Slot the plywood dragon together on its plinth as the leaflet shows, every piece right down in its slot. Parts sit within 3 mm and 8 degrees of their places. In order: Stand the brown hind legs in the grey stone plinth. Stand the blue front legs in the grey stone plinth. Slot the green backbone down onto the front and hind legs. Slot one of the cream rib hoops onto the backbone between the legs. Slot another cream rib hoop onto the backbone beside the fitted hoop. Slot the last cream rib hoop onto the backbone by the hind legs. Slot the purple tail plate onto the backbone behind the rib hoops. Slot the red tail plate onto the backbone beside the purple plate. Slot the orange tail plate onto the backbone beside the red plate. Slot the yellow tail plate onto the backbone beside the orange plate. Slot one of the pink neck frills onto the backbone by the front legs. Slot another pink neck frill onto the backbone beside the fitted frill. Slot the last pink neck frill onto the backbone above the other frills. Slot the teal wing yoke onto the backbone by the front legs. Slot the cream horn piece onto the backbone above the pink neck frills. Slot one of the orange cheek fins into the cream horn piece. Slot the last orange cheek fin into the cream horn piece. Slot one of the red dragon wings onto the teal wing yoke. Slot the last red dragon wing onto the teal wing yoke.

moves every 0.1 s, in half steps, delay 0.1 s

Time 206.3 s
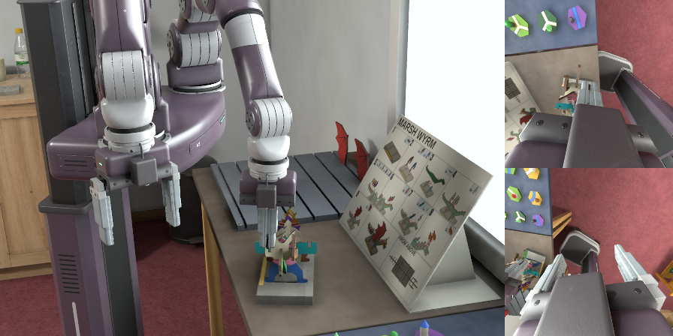C521 R458612482500600501416500446094e450496520 L504643530496600501401496509004e490535576

L498508501
L498514501
L498516501
L498514504
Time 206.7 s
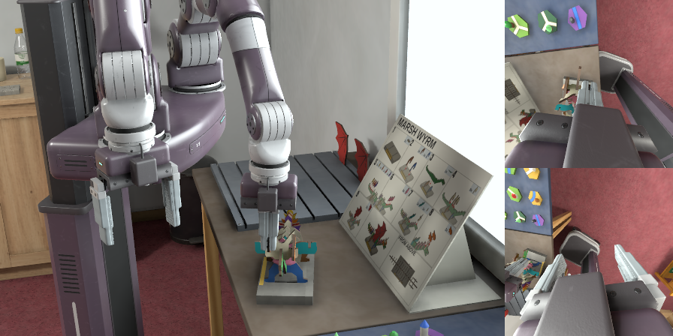C521 R458612482500600501416500446094e450496520 L504645530496600501401496509004e490537575

L500510503
L500508503
L500506503
hold
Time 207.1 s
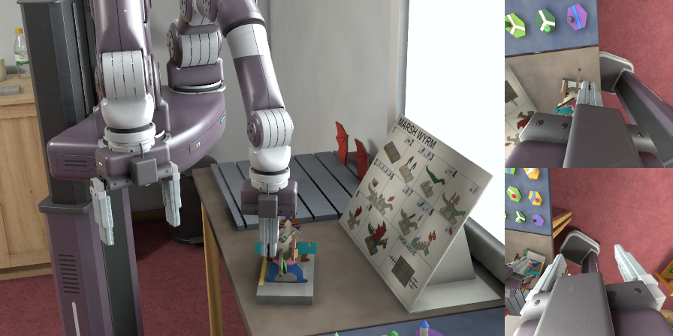C521 R458612482500600501416500446094e450496520 L504648530496600501401496509004e490539575

hold
hold
L500500503500500500510
L500500503500500500509
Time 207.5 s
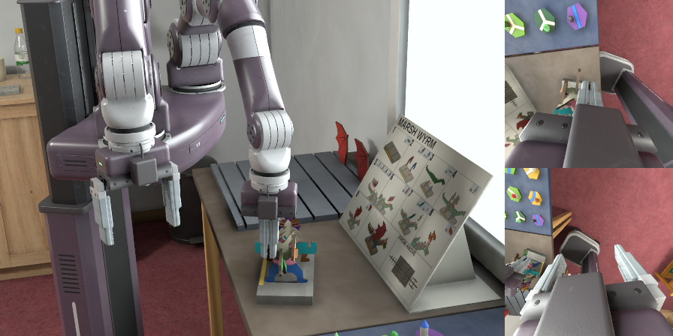C521 R458612482500600501416500446094e450496520 L504648530496600501401496509004e491539574

hold
hold
L498484501
L501458502
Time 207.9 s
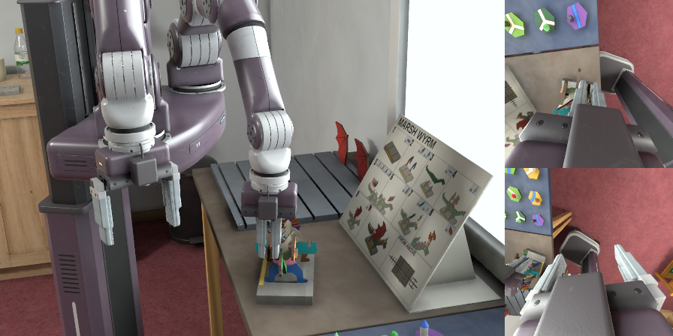C521 R458612482500600501416500446094e450496520 L504648531496600501401496509013e491539574

L501434502
L501422502
L507426510
L514442527502500499500
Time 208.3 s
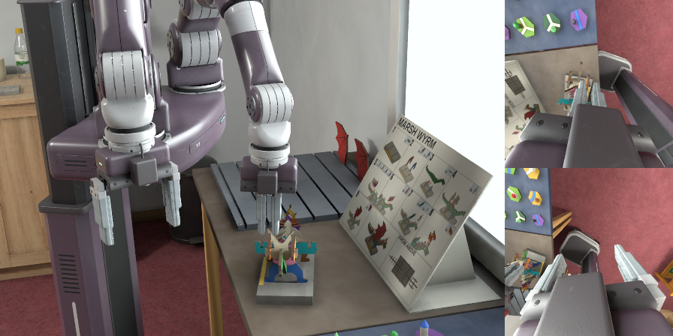C521 R458612482500600501416500446094e450496520 L504634530496600501400496509013e489531578

L522462551500498497500
L532478578499496496500
L539486595499494496500
L542494603499494496500
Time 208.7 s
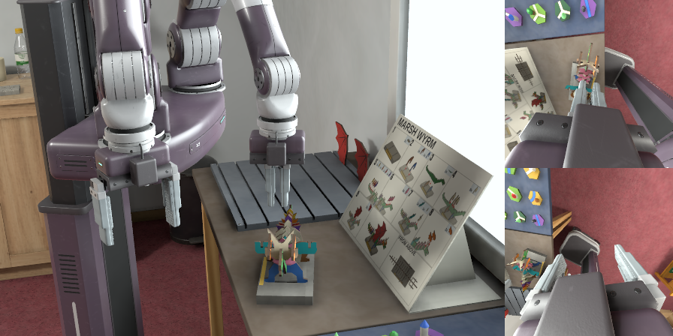C521 R458612482500600501416500446094e450496520 L510627543498600500400498507013e490521586

L543498604500494497513
L545500606502494499500
L543500607502494499500
L542500606502496499500
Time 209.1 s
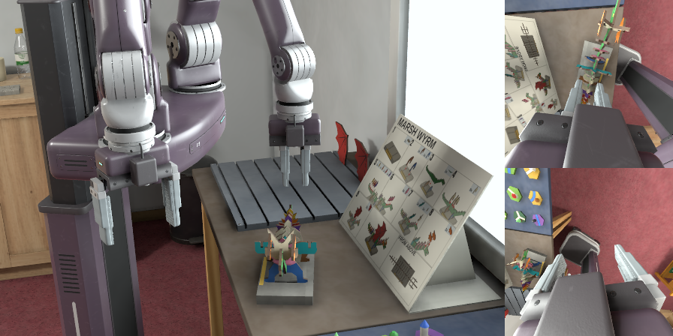C521 R458612482500600501416500446094e450496520 L519627564499600499400499503026e495514598

L543500607502496499500
L543500607502494499500
L543500607502494499500
L545500606502494499500
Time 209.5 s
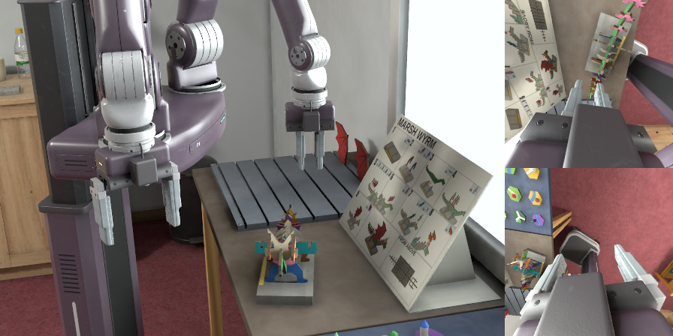C521 R458612482500600501416500446094e450496520 L528627586499600499400499499026e500511610

L545500606503494498500
L542500610503494498500
L543500607502494499500
L543500607503494500500
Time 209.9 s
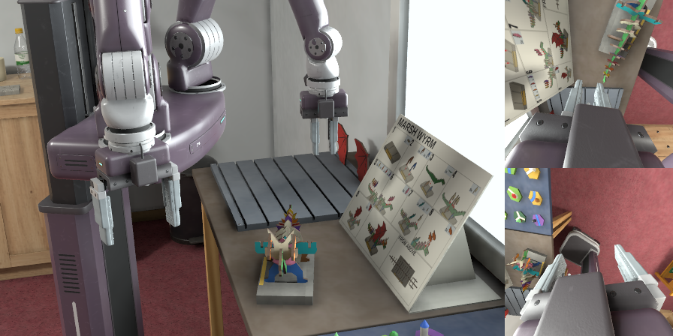C521 R458612482500600501416500446094e450496520 L537627608500600499400500495026e505509622

L543500607503494500500
L543500607502494499500
L544498609503494498500
L544498609503494498500
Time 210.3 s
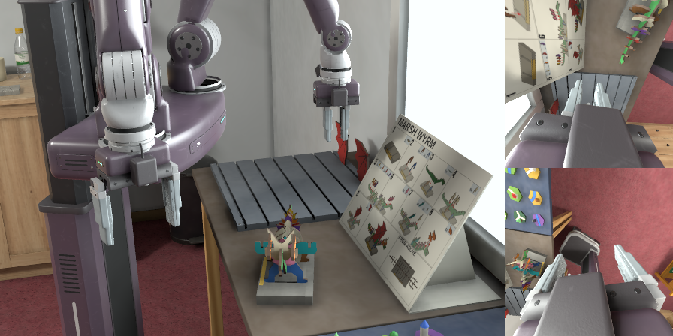C521 R458612482500600501416500446094e450496520 L546627630499600499400499491026e510510634

L543500607
L543500607502496499500
L543500607503494500500
L543500607503494500500
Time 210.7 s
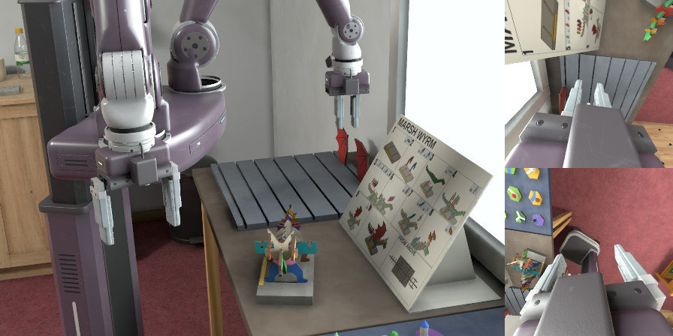C521 R458612482500600501416500446094e450496520 L555627652500600499401499487026e514512646

L542500606503494498500
L543502607503494498500
L542512603502494499500
L540530600502494499500
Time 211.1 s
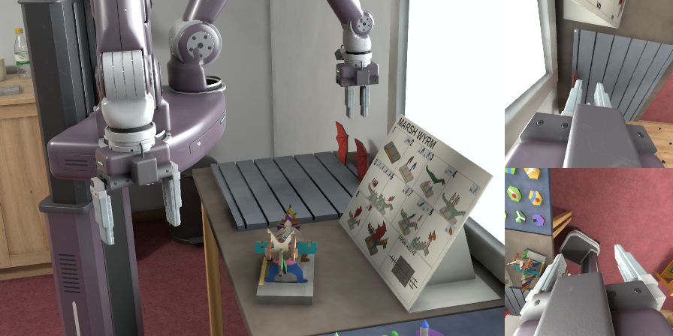C521 R458612482500600501416500446094e450496520 L563627674500600499401500483026e519517658

L535554586
L526576567502496499500
L517584544
L509576523
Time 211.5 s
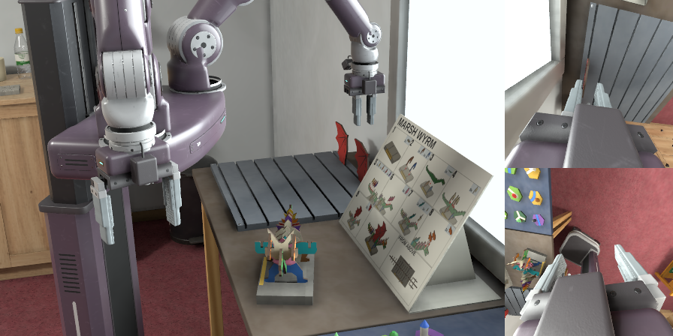C521 R458612483500600501416500446094e450496520 L570640690499600499402499480026e526530669

L503554508
L500524503
hold
L498498501502500499500
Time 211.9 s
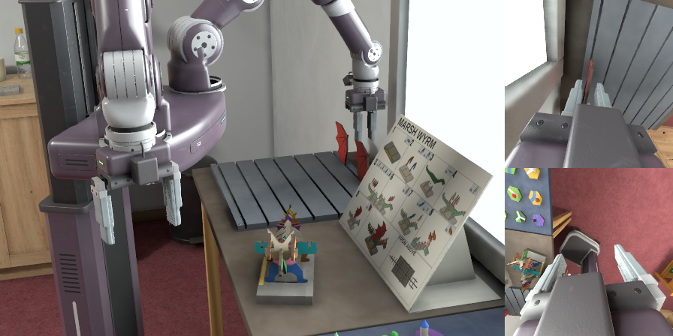C521 R458612482500600500416500446094e450496520 L571649692500600499402500480026e530539672

hold
hold
hold
L499500498
hold
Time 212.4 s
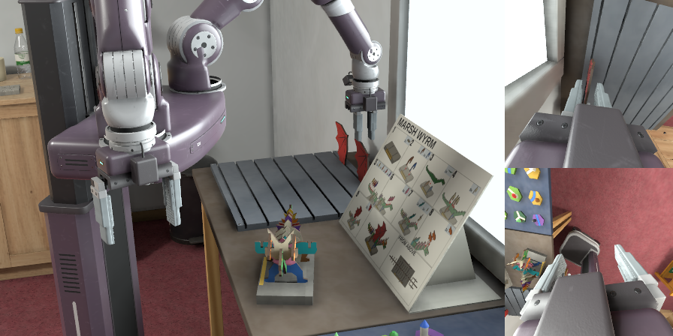C521 R458612482500600500416500446094e450496520 L571649692500600500402500480026e530539672

L498498497
hold
L497498500
hold
L498500501
L496508501
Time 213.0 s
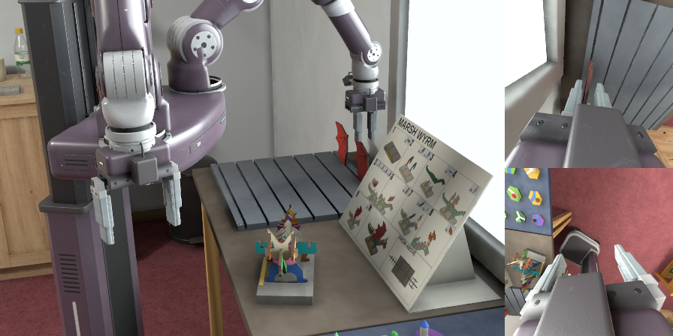C521 R458612482500600500416500446094e450496520 L571649691500600500402500480026e530539672

L494520499498500501500
L496530501
L498532501
L498526501
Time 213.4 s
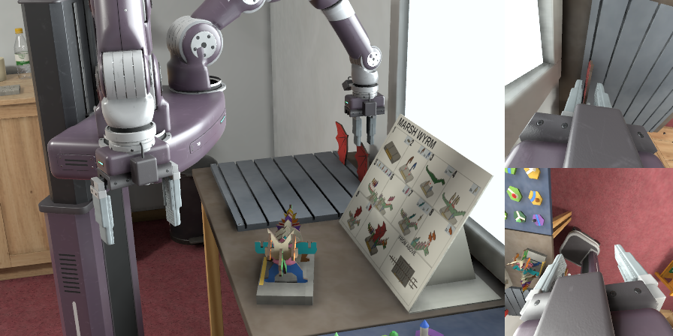C521 R458612482500600501416500446094e450496520 L570654691499600499402499480026e531542672

L497520500
L499512498
L499506498
hold
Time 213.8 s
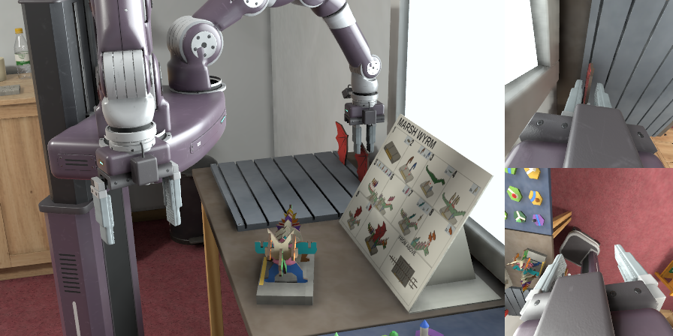C521 R458612483500600500416500446094e450496520 L570658692499600499402499480026e532546673

L498500501
L498500501500500500474
hold
hold
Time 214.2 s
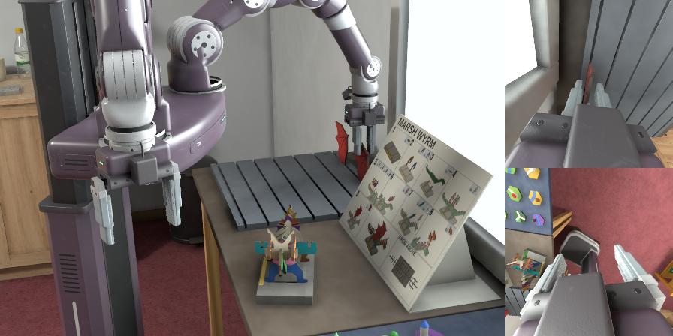C521 R458612482500600500416500446094e450496520 L570659692499600499402499480021e532547673

hold
L497494500
L497476500
L496452498
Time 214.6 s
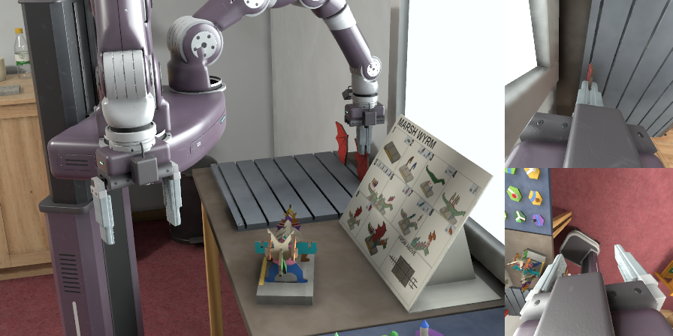C521 R458612482500600500416500446094e450496520 L570659692499600499402499480004e532546673

L495426494
L489408485
L481402470500502500500
L469408451500504500500
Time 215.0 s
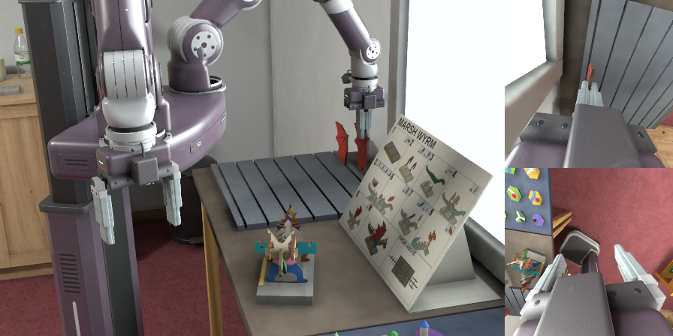C521 R458612483500600500416500446094e450496520 L569645690500600500402500480004e528535671

L458428429500506500500
L450452413498506501500
L444474405498506501500
L441490402498506501500
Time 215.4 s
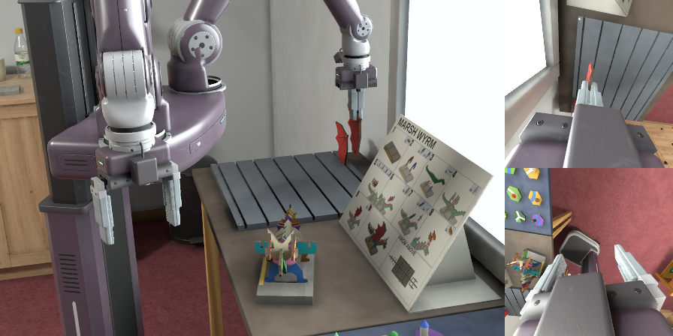C521 R458612482500600500416500446094e450496520 L562630677501600500401501483004e519519661

L441498402498508501500
L440500400498508501500
L440500400498508501500
L440500400498508501500
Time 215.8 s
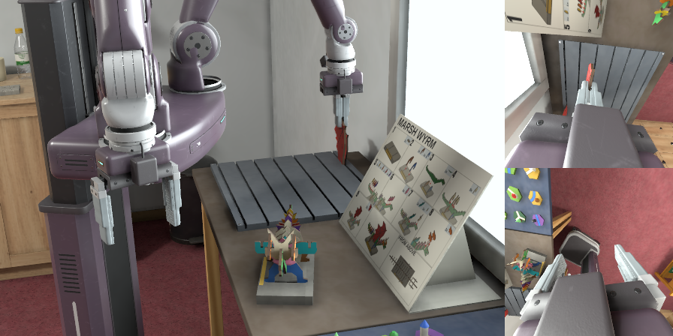C521 R458612482500600500416500446094e450496520 L550629656501600501401501488004e513512649

L440500400498506501500
L441500402497506502500
Re500502500 L440500400497508502500e480486445
L442500399497508500500
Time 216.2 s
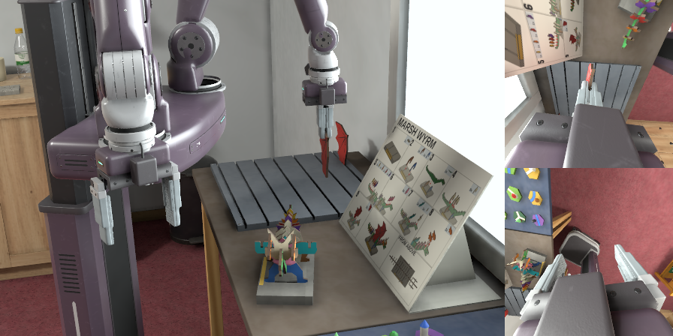C521 R458612482500600500416500446094e450496520 L538629635500600501400500493004e507509637

L440500400498508501500
L440500400497508502500
L440500400497506502500
L440500400497506502500
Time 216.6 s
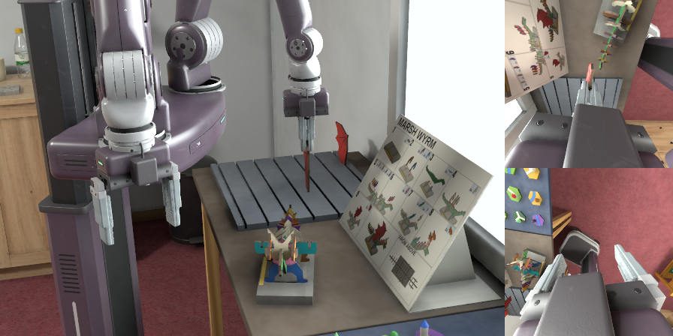C521 R458612482500600500416500446094e450496520 L526629614501600501400501498004e501507625

L440500400497508502500
L440500400496508501500
L440500400497508500500
L440500400497508500500
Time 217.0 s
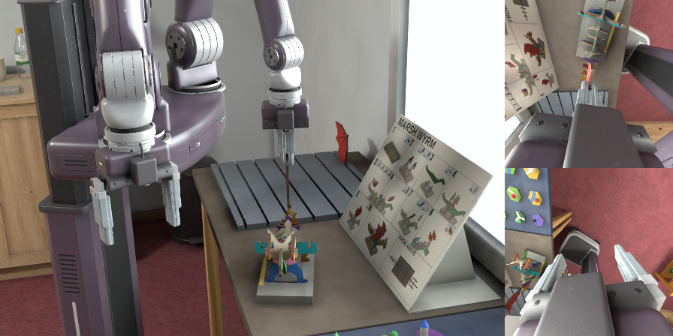C521 R458612482500600500416500446094e450496520 L514629593501600501400501503004e494507613

L444502405496506498500
L450508413498506497500
L461514432
L470518452497504500500
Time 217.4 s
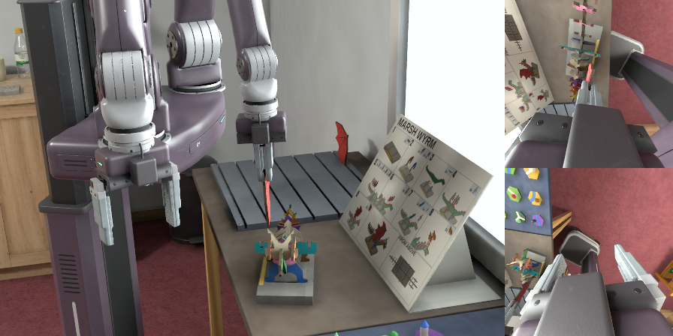C521 R458612482500600501416500446094e450496520 L502630574504600501400503508004e486510602

L485512476497502500500
L495504494
hold
hold
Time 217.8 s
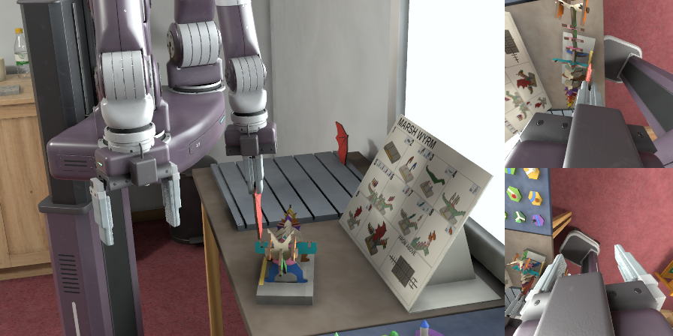C521 R458612482500600501416500446094e450496521 L499632567504600500401504509004e484513597

hold
hold
hold
L502500503
hold
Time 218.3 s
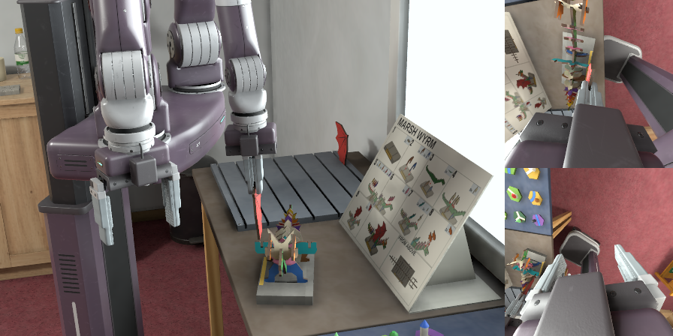C521 R458612482500600501416500446094e450496520 L499632567504600500401504509004e484513597

hold
hold
L498504501
L501510502
L501514502502500499500
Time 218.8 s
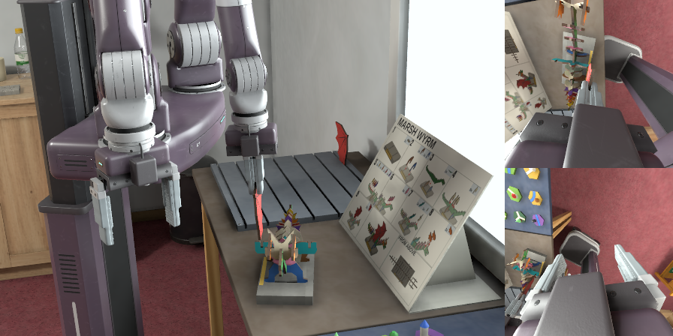C521 R458612482500600501416500446094e450496520 L499633567504600500401504509004e485513597

L501514502
L501514502
L500516503
L500516503
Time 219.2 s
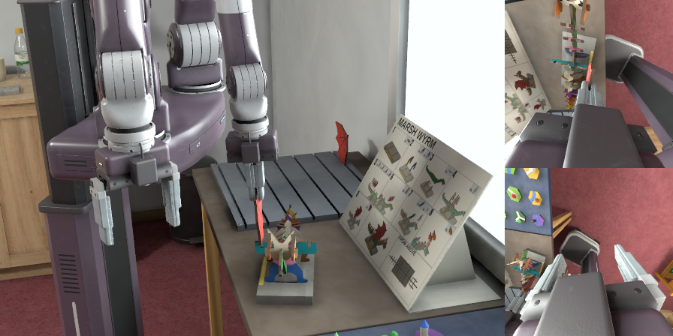C521 R458612482500600501416500446094e450496520 L499636567505600501401504509004e486516594

L501516502
L501516502
L501514502
L501512502
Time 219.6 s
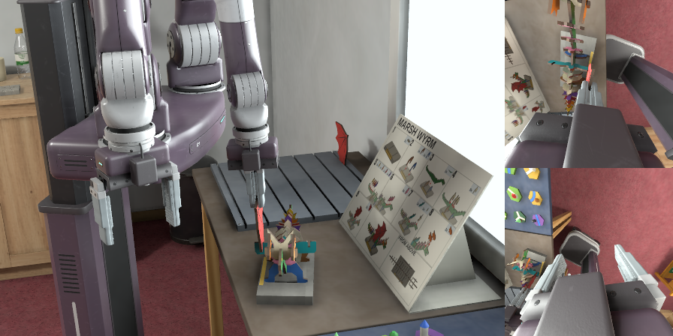C521 R458612482500600501416500446094e450496521 L499640567504600501401504509004e486518592

L500510503
hold
hold
hold
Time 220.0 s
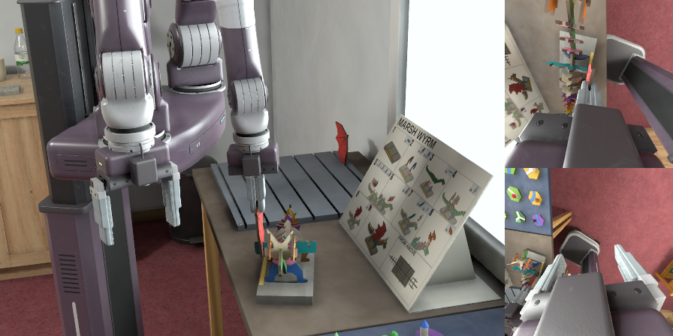C521 R458612482500600501416500446094e450496521 L499642567505600501401505509004e487520591

hold
L500498503498500501510
L500498503498500501509
L501496502500500500500
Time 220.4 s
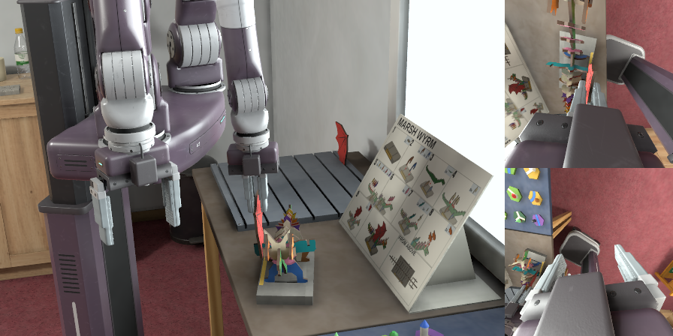C521 R458612482500600501416500446094e450496520 L499642567504600500401504509014e487520591

L498474501
L497450502
L497440507
L502444516
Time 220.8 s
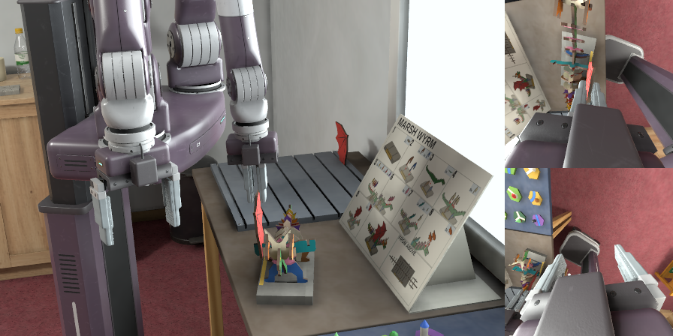C521 R458612482500600501416500446094e450496520 L499635567504600500401504509013e486516594

L514458539500498503500
L527472564501496504500
L536484587501496504500
L538492601501494504500
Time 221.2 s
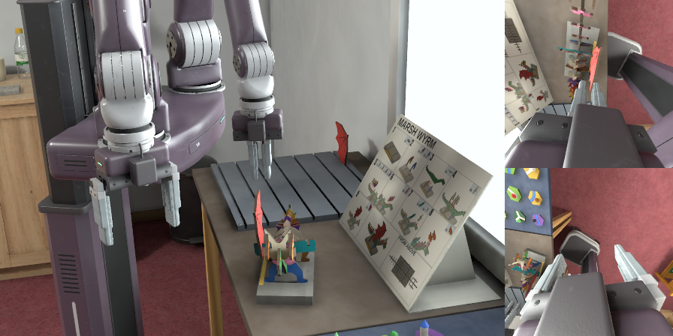C521 R458612482500600501416500446094e450496520 L503627577502600500400502508013e486508604

L541496604501494504500
L543498607501494502513
L542500606502494499500
L542502606
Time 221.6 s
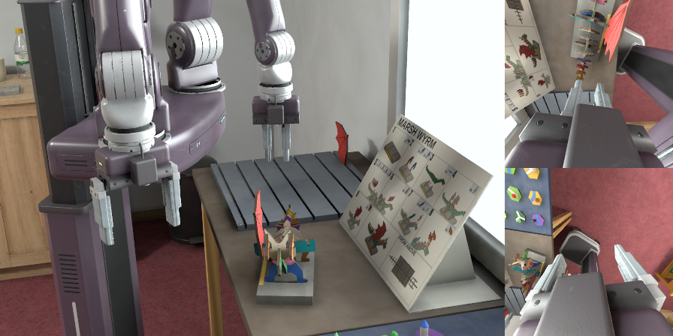C521 R458612482500600501416500446094e450496520 L511626598499600499400499503026e491505616

L543502607503496498500
L541500608504494499500
L540500607504494499500
L542500606503494498500
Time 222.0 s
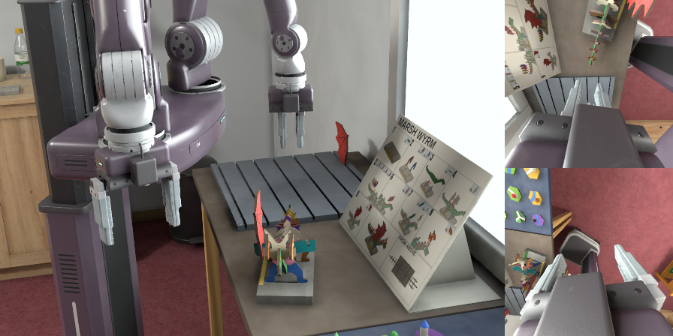C521 R458612482500600501416500446094e450496520 L520626620499600499400499500026e496504628

L541500608502494499500
L541500608502494499500
L541500608504494499500
L540500607504496499500
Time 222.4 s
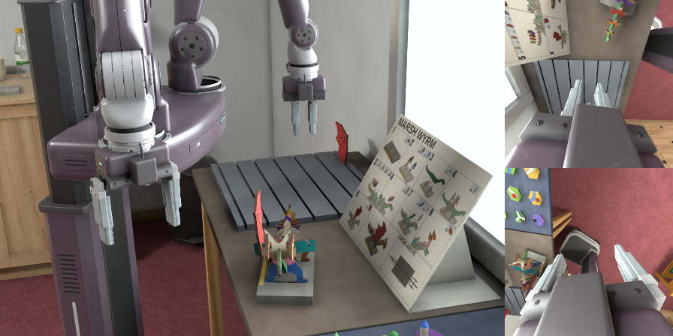C521 R458612482500600501416500446094e450496520 L528626641500600498400500495026e501505640

L539500608504496499500
L539500608504494499500
L539500608504494499500
L539500608502494499500
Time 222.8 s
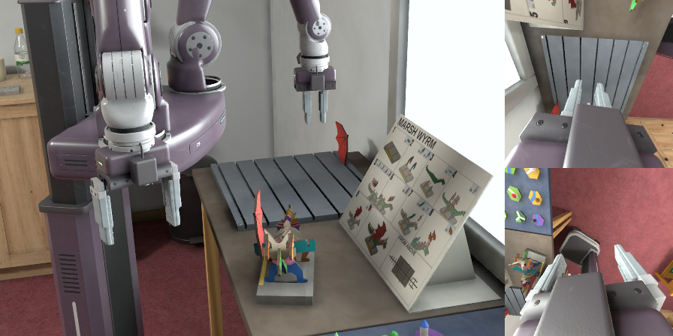C521 R458612482500600501416500446094e450496520 L537626663500600499400500492026e505507652

L539500608502494499500
L539500608503494500500
L539500608503494500500
L537500606
